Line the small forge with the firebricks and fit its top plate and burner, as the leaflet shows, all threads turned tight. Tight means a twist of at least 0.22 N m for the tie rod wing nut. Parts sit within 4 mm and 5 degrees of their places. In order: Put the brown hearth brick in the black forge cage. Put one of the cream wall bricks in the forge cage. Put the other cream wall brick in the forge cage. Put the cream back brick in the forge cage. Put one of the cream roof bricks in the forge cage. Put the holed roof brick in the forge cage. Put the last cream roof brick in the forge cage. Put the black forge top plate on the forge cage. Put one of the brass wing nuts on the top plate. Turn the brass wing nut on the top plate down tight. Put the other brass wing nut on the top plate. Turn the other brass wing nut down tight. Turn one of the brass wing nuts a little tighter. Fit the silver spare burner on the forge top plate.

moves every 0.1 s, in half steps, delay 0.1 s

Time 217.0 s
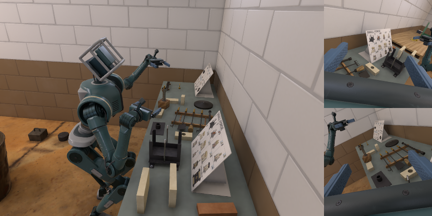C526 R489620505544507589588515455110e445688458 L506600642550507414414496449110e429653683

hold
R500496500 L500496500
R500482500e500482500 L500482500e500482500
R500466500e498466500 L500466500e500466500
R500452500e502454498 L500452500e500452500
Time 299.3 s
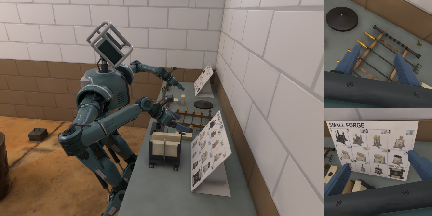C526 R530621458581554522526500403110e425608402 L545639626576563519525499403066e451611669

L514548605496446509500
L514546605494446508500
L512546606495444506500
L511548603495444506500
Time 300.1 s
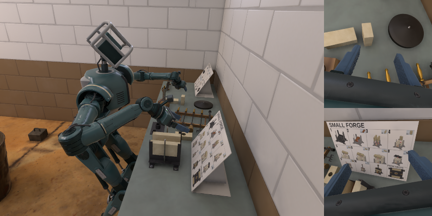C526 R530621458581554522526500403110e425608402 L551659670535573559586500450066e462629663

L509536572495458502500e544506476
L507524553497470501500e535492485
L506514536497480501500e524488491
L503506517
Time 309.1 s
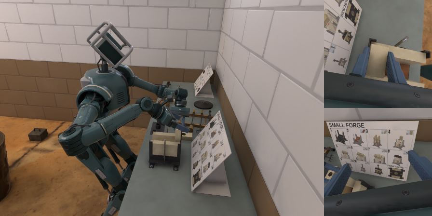C526 R530621458581554522526500403110e426608402 L527653496490576435401499513031e506636597

hold
hold
hold
L498498499
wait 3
L500522500
L500546500
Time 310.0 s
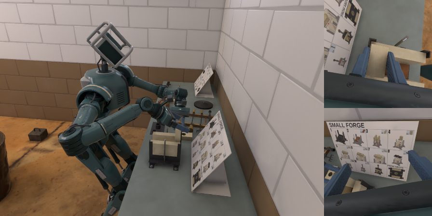C526 R530621458581554522526500403110e426608402 L527653496490576435401499513031e506636597

L499560502
L500556500
L500550500
L500540500
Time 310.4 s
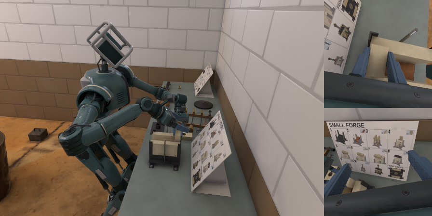C526 R530621458581554522526500403110e426608402 L527664496490575435401499513031e504641598

L499522502
hold
L500500500
hold
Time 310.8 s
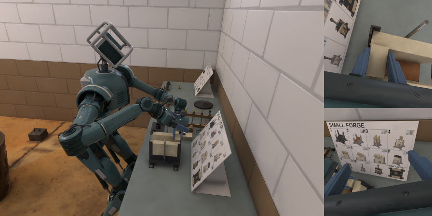C526 R530621458581554522526500403110e426608402 L527669496490575435401499513031e503644599

hold
L500502500
L503506499
L503510499
L501510498
L500510500
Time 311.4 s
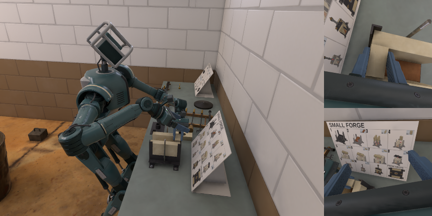C526 R530621458581554522526500403110e426608402 L527671495490575435401499513031e503644598

L500510500
L500510500
L500510500
L500510500
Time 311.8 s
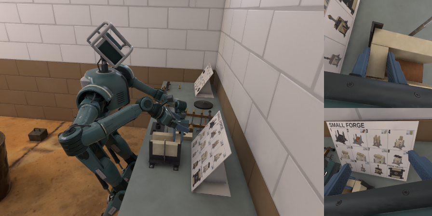C526 R530621458581554522526500403110e426608402 L527673495490575435401499513031e502645598

L500510500
hold
L500500500
hold
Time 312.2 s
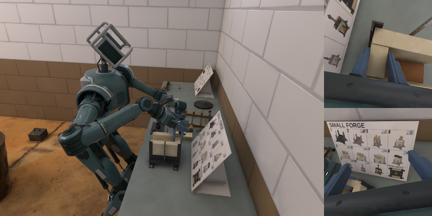C526 R530621458581554522526500403110e426608402 L527673495491575435401499513031e502645598

hold
hold
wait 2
L499500502500500500510
L499500502500500500505
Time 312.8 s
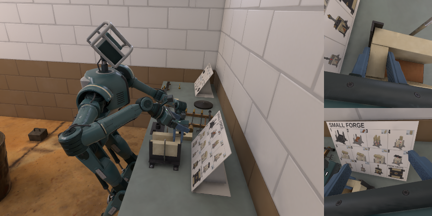C526 R530621458581554522526500403110e426608402 L527673495490575435401499513032e502645598

hold
hold
L500492500
L500476500
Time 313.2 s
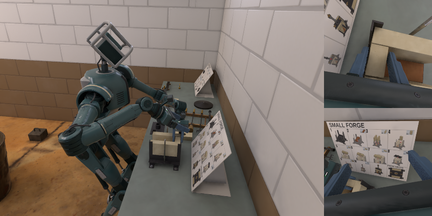C526 R530621458581554522526500403110e426608402 L527673495490575435401499513036e502645598

L501460503
L501450507
L503446512
L503444517
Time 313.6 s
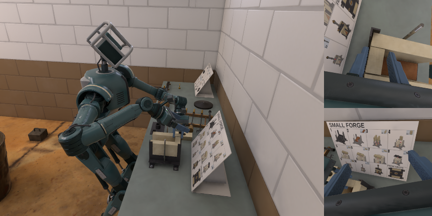C526 R530621458581554522526500403110e426608402 L527665496490575435401499513036e503642599

L503448519
L502460516
L501478512500500500500
L502490505
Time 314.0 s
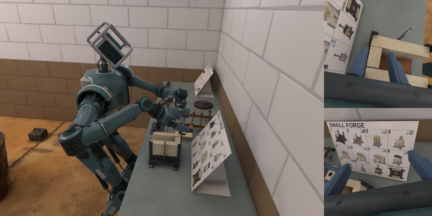C526 R530621458581554522526500403110e426608402 L528655500491575435401499513036e505637601

hold
hold
hold
hold
L500480524500492500500
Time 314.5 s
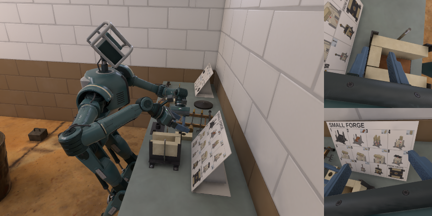C526 R530621458581554522526500403110e426608402 L528654500491575435401499513036e506637602

L500460555500486500500
L501460590500480500500
L500476612502476501500
L501490625502474501500
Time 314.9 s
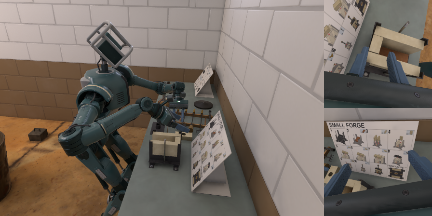C526 R530621458581554522526500403110e426608402 L528648514498576435400499502036e504635612

L501496630502474501500
L500502632502476501500
L500502632502476501500
L499502633502474501500
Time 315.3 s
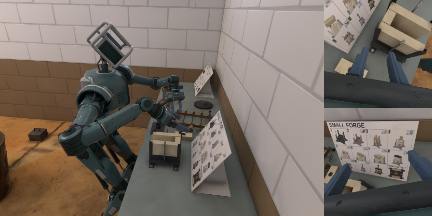C526 R530621458581554522526500403110e425608402 L528647541511576436401500483036e494634636

L499500633501474503500
L499500633502476501500
L499502633502476501500
L498502633502474501500
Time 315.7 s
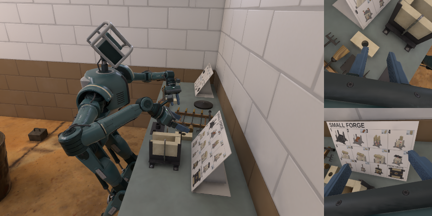C526 R530621458581554522526500403110e425608402 L528647570522577440406499465036e474627657

L499500633502474501500
L499500633502476501500
L499500633502476501509
L499500635504474502500
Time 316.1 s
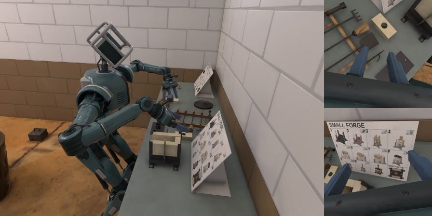C526 R530621458581554522526500403110e425608402 L528648598532578446415499448037e451609669

L499500635504474502512
L499500635502474501500
L497500634502474501508
L497502634501474503500e459480495
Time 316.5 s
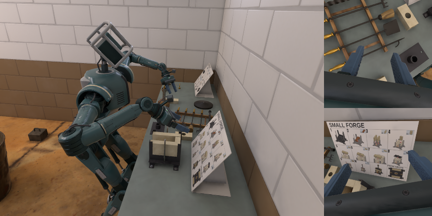C526 R530621458581554522526500403110e425608402 L528647626541579454426499433057e435590669

L497502634501474503508
L498502633501476503500
L497500634502474501508
L496502632502474501500
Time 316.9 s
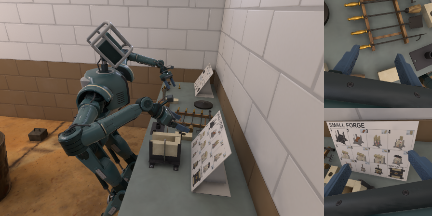C526 R530621458581554522526500403110e426608402 L527648654548579462440499420073e428587668

L495502634504474502508
L498504633503474503500
L498510633501472503507
L497534624502472501500
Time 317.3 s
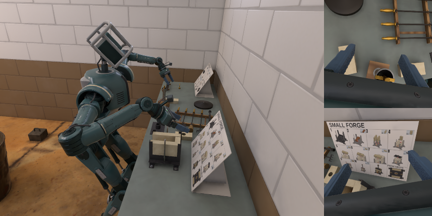C526 R530621458581554522526500403110e425608402 L527648683553580473456499410088e429588669

L498560611502470501500
L499590585501470503500
L499610561503472503500
L500612539504474502500
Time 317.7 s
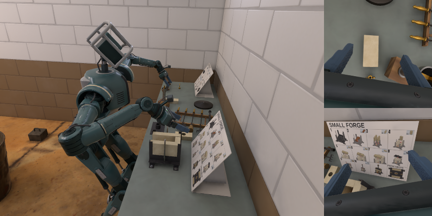C526 R530621458581554522526500403110e425608402 L526662704557581485476499403091e435595670

L501600527502478501500
L501576518502484501500
L500550511502490501500
L500524504
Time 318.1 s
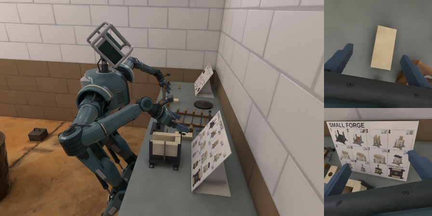C526 R530621458581554522526500403110e425608402 L526681710557582494490500400091e441602671

L500508500
hold
hold
L514524484500500500496
L527548468498500499493
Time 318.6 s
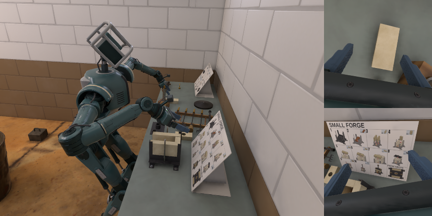C526 R530621458581554522526500403110e426608402 L526683710557582495491500400091e442604671

L532558464
L526550477500500500497
L522544486
L519540493
